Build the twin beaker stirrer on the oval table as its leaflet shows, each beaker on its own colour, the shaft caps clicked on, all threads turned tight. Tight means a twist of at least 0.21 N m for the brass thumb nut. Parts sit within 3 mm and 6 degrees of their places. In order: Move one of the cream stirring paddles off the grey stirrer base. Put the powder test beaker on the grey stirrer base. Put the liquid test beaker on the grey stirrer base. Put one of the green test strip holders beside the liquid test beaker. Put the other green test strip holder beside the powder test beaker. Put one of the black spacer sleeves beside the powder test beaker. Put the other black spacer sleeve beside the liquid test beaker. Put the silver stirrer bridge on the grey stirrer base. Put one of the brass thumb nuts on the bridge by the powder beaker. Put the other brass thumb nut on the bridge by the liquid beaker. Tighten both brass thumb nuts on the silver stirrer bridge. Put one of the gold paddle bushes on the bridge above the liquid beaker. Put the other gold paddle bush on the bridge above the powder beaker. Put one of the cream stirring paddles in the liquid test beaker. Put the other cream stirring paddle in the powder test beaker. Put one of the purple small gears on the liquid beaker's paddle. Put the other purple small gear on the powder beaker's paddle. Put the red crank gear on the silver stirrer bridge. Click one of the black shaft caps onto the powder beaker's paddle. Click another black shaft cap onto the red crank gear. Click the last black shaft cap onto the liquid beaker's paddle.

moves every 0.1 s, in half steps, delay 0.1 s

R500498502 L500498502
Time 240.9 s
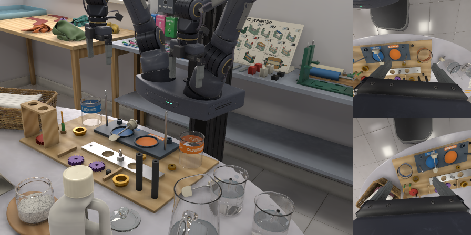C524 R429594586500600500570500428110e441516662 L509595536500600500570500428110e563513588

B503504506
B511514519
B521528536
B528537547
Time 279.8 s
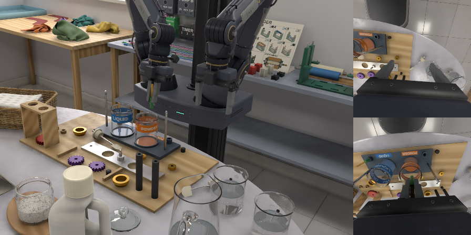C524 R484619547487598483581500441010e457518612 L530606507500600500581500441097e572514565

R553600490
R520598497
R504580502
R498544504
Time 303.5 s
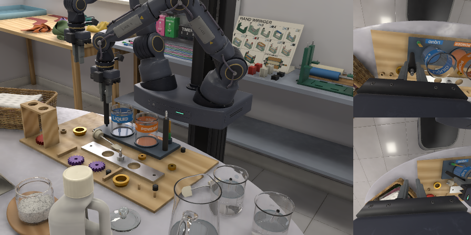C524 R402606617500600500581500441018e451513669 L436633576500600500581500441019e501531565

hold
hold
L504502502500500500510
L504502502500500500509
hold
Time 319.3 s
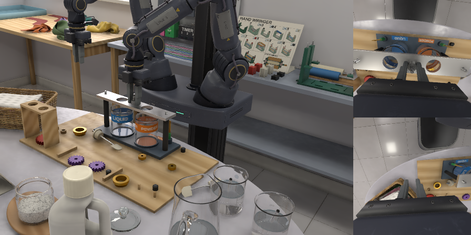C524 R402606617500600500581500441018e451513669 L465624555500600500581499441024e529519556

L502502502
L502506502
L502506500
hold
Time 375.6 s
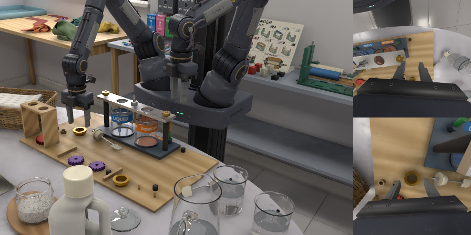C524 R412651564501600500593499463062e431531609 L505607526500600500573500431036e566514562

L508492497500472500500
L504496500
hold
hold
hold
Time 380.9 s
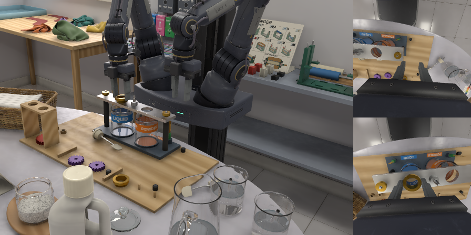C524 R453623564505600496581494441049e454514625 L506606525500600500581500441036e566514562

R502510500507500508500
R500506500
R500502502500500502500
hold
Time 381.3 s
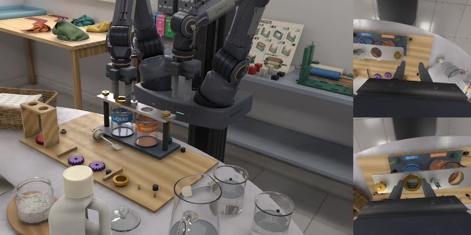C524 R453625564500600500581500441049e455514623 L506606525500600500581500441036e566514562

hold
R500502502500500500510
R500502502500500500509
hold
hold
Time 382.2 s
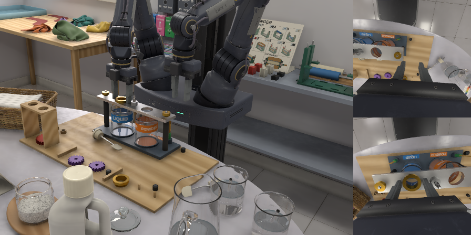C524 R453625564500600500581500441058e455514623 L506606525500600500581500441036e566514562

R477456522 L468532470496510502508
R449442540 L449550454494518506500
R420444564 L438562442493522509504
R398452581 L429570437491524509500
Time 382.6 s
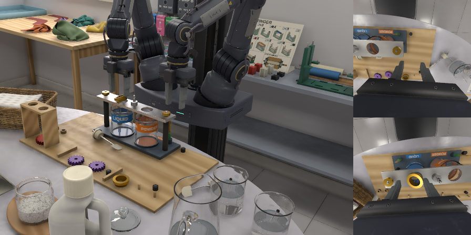C524 R447615568501600498581498442061e452512636 L499614517497600497575500434047e556516553

R398462581 L427570437491524509505
R420462564 L431568437491524511500e443546434
R441470548 L431568435491524511505e445552434
R468484528 L433570435491522511500e447558436
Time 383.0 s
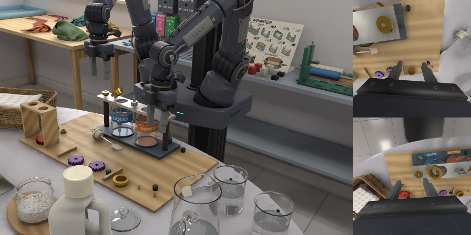C524 R428607582500600499581499441058e448512650 L484629504490599492563500422057e543526539

L431570435491524513504
L431568437493524513500
L432564441493522511500
L444554450495518510500
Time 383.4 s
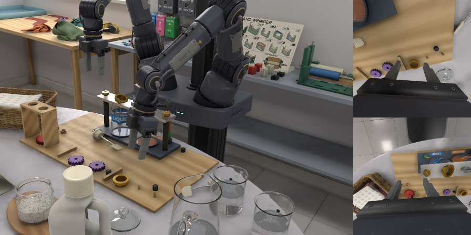C524 R425606585500600499581500441058e448512651 L470643490482598490549500413062e533540527

L457540463495514508500
R502498502 L480518479496508504500
L492504495498504502503
L500498500
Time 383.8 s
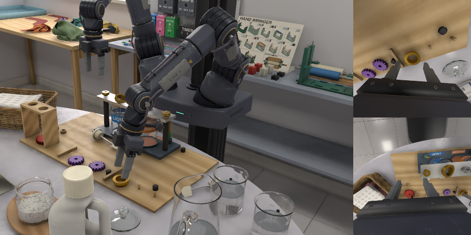C524 R425606585500600500581500441058e448512651 L463651484477597489541500409062e530547522

hold
hold
hold
hold
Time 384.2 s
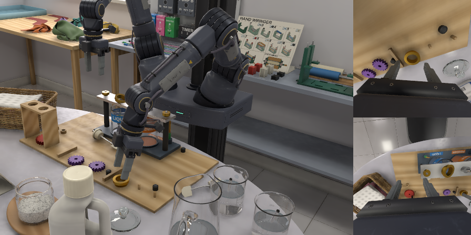C524 R425606585500600500581500441058e448512651 L462651484477597489541500409065e531547522

L500512500
L498528500
L500534500
L500530502500500502500
L500516502
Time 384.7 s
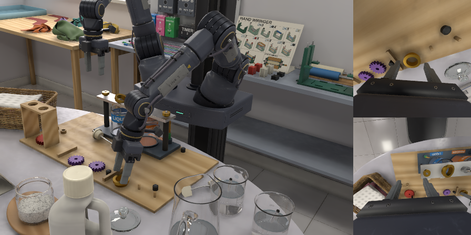C524 R425606584500600500581500441058e448512651 L462656483477597489541500409065e529551521

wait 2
L502498502500500500460
L502498502500500500460
L502500502500500500460
hold
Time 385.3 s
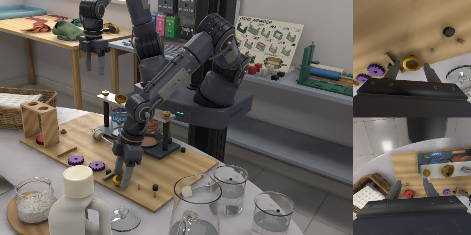C524 R425606585500600500581500441058e448512651 L462658483476596489541500409065e529551520

hold
L500498500500500500460
L500498500500500500490
L500498502500500500490
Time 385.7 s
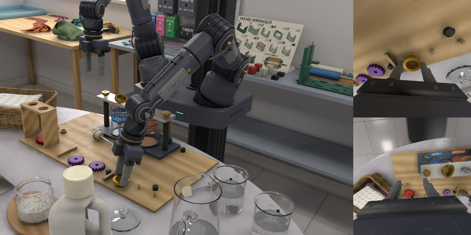C524 R425606585500600500581500441058e448512651 L462658483476597489541500409048e529551520

L500498502500500500490
hold
hold
hold
L502498502
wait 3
L503468510500498500500
L506434522500496500500
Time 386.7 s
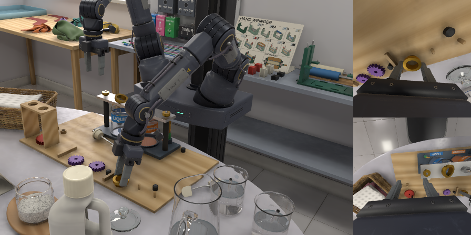C524 R425606584500600500581500441058e448512651 L462656484476597490541500409048e529550521

L509402537498492500500
L514390549500488500500
L514382557500486500500
L515382565500484500500
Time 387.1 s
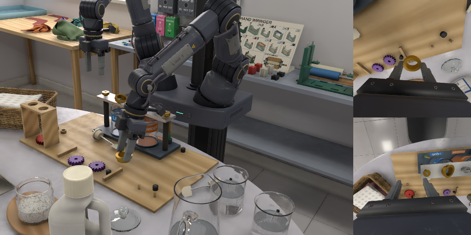C524 R425606585500600500581500441058e448512651 L464634493477596487548500412048e535533532

L518400581502480500500
L523420597502476500500
L528454612500472498500
L531482622500468500500
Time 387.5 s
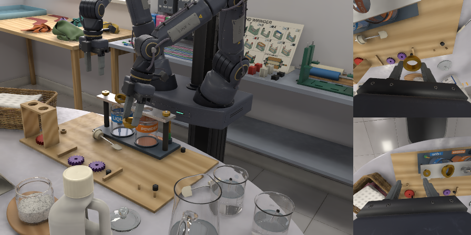C524 R425606585500600500581500441058e448512651 L468618509479596484560500420048e541523544

L531498630500466500500
L531502626502468500500
L526504606502474500500
L520504579502480500500e506490526
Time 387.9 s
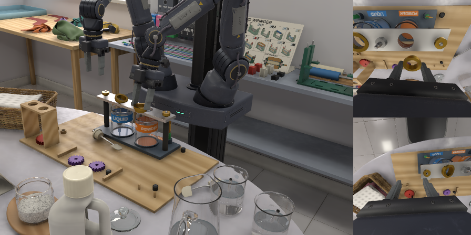C524 R425606585500600500581500441058e448512651 L474618538483596479578500437048e545514561

L511502543500488500500e503498510
hold
hold
hold
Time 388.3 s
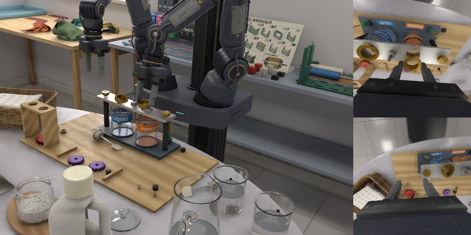C524 R425606585500600500581500441058e448512651 L475618543484596478581500442048e546513562

L509506511495502490500
L515514519489502481500
L513514515
L506508506496500494500
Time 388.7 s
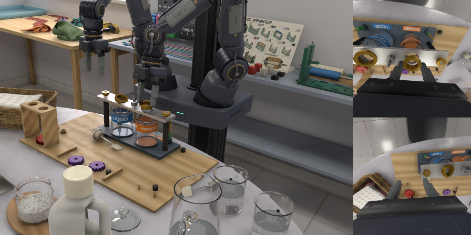C524 R425606585500600500581500441058e448512651 L477621545492596474580490441048e541513563

L502504502
L500504502
L498504502500500502500
L500504502502500504500
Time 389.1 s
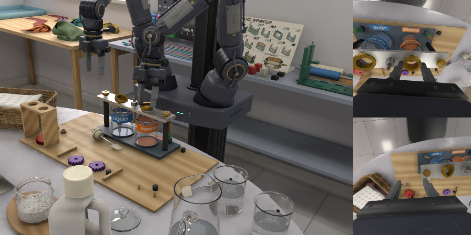C524 R425606585500600500581500441058e448512651 L477622546493596474580490441048e540514563

L502504502507500508500
L504504500507500510500
L504506500507500510500
L504510500507500508500
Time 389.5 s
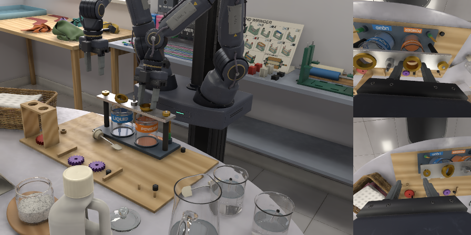C524 R425606585500600500581500441058e448512651 L477623545487597478581497441048e542514562

L502508500504500506500
hold
hold
L502500500500500500510
hold
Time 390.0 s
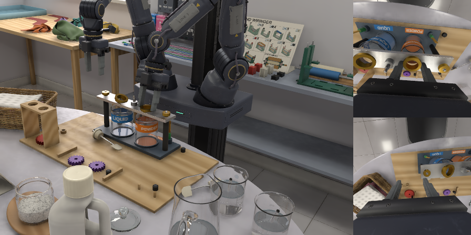C524 R425606585500600500581500441058e448512651 L477624545485597480581500441048e543514562

hold
hold
hold
hold
R502500500502502500497 L504498500
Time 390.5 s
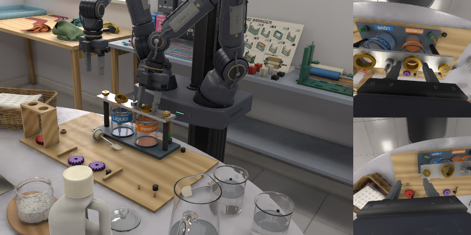C524 R425606585500600500581500441058e448512651 L477624545485597480581500441058e543514561

R500510496508516495500 L512478495502500498500
R497524490513530489500 L525456484506500496500
R495538484517544481495 L554444464511500491500
R497546480520556475490 L582444446515500487500
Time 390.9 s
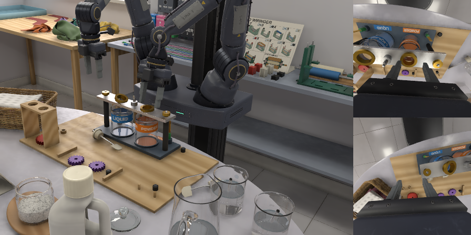C524 R424611583508599507568500427050e447513640 L483617542488598483581500441058e552513562

R496550476520562471500 L598448435519500485500
R496548474516560471495 L598454435521500484500
R496548474512560469500 L582464446517500487500
R498548472508560467495 L565472459513500489500
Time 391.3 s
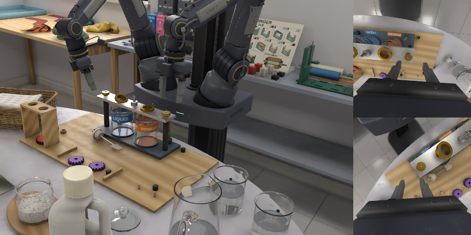C524 R423621577534594511530500405040e440519622 L502608529497600497581500441058e565513563

R496550470504560466500 L537484479
R494550468501562464495
R494556466497562464500 L502498502
R493562464494562466495
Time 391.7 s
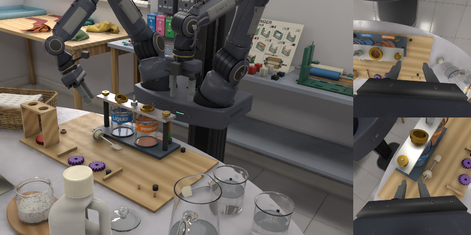C524 R422632570557582493487501401030e429529614 L506606526500600500581500441058e566513564

R491568463488562467500e437558486
R487568465486560469500
R488560471486550475500
R492544478489536483500
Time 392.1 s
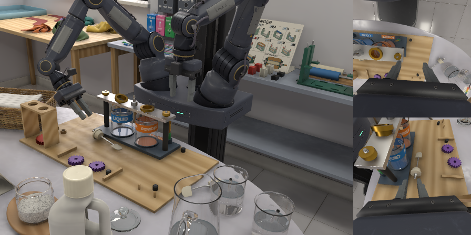C524 R420646563565566462448501414025e416541612 L506606526500600500581500441058e566513564

R497524488491520493500
R500506496496508498497
R502498500
hold
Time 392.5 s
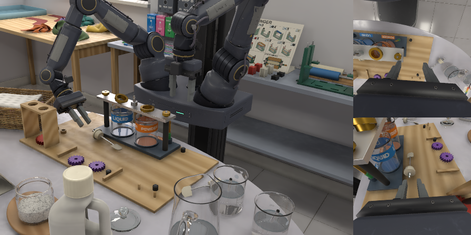C524 R419649561563562454441501419025e413545613 L506606526500600500581500441058e566513564

hold
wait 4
R504500500
hold
hold
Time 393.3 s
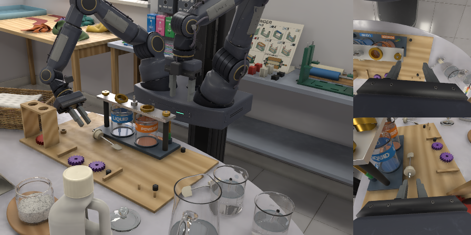C524 R420649561563562454441500419022e413545613 L506606526500600500581500441058e566513564

hold
R510504501492504507500
R520510501485506511500
R528518496485506511500
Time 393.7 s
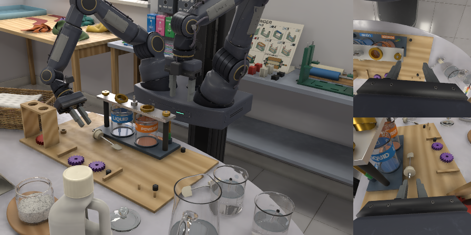C524 R421650561561562451440496420022e412544615 L506606526500600500581500441058e566513564

R531524486491504509500
R535526480
R533526480498500502500
R521516486
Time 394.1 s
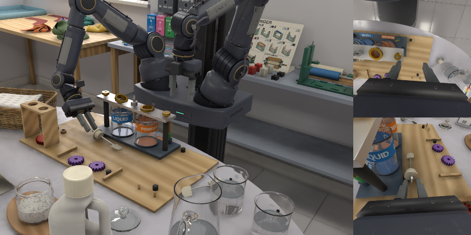C524 R427655558557562446438489422022e411546613 L506606526500600500581500441058e566513564

R508506495
hold
R500498502500500500478
hold
hold
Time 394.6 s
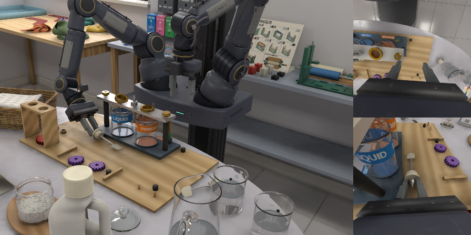C524 R429657557557562446438488422022e411547612 L506606526500600500581500441058e566513564

hold
hold
hold
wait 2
R494474506
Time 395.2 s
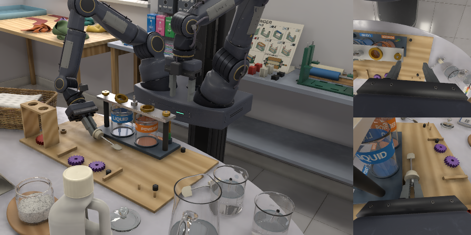C524 R429657557557562446438488422009e411547612 L506606526500600500581500441058e566513564

R487446511
R491412509
R498388504
R502372502
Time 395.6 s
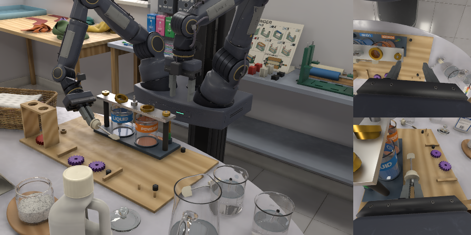C524 R427640558556562446438488422009e418535619 L506606526500600500581500441058e566513564

R500370502
R502372502
R502370500
R502370500
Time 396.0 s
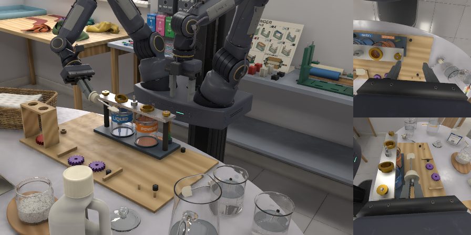C524 R427617558556562446438488422009e427524629 L506606526500600500581500441058e566513564

R502372502500498500500
R508378505504490506500
R515382507509478513500
R525422510514460525500
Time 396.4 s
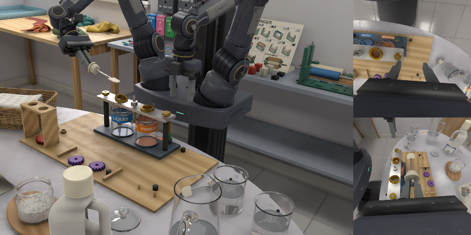C524 R428588559557566452445488418009e439515643 L506606526500600500581500441058e566513564

R533460514517446539500
R537492515517438545500
R535502516515438547500
R529506514509440547500
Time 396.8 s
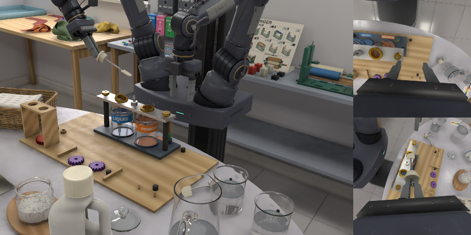C524 R435584562547586483486488402009e442514640 L506606526500600500581500441058e566513564

R529504512504440550500
R529502512498440550500
R529502508494442551500
R527500506489442549500
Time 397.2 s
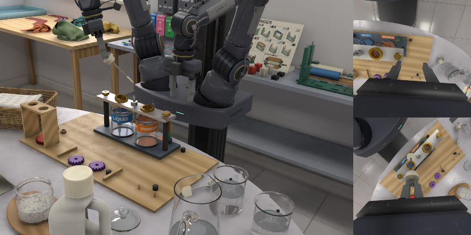C524 R441585564517598496533490406009e447512642 L506606526500600500581500441058e566513564

R526500502485444547500
R528500500479444546500
R530500498475444542500
R532500498469444540500
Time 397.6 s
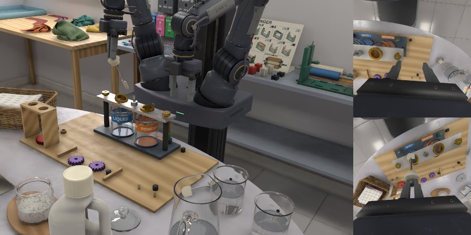C524 R445585564491598485566495425009e450511647 L506606526500600500581500441058e566513564

R532500496468448534500
R530500496470454526500
R524500496477466518500
R514498501487480511500
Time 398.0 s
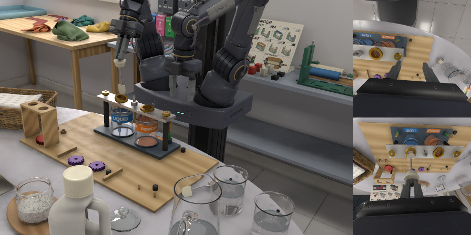C524 R452586562479588457589500455009e449512661 L506606526500600500581500441058e566513564

R506498502
hold
hold
hold
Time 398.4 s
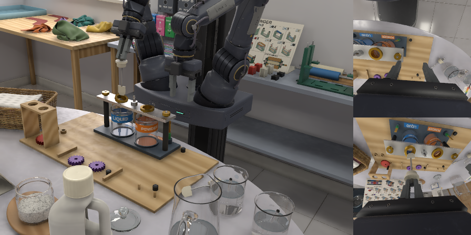C524 R453585562479587455591501458009e449512662 L506606526500600500581500441058e566513564

hold
R498498504
hold
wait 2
R487488513 L483502515502484500500
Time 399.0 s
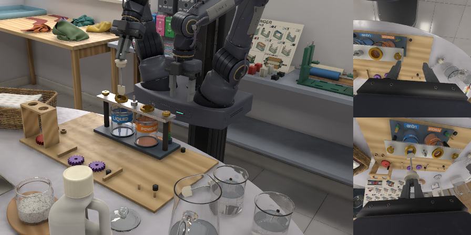C524 R452585563479587455591500458009e449512663 L506606526500600500581500441058e566513564

R470480526 L460508531502466500500
R445480544 L437512549502448498500
R426486557 L426512559504436500500
R413490568e496528579 L418514564504430500500
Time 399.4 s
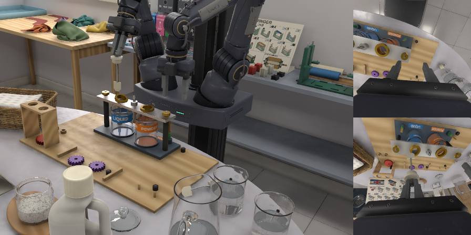C524 R444582569479587455591500458009e448515673 L497608533501600502594500465058e558513561

R407494573 L420514562504430502503
R407496573 L420516562504430502500
R405496577500502500500 L418514562504428504500
R405494575 L418516564502428502500
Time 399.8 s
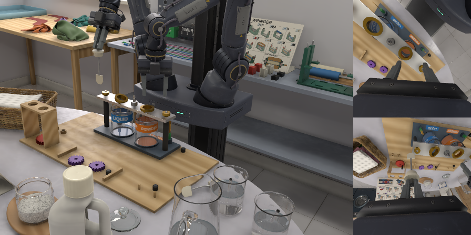C524 R424581583479587455591500458009e449522688 L479611545499600505599500515061e544514560

R407494573 L418514562502428504500
R424496560e502518530 L420514562502428504500
R445496544 L422514558502430504500
R472496524 L435512549502442504500
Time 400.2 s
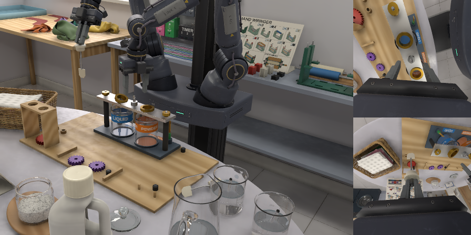C524 R406581596479587454591499458009e450525695 L462614558495600504579501561061e530515566

R491498511 L452508535502458504500
L477504520500478504500
L495500508500492502500
hold
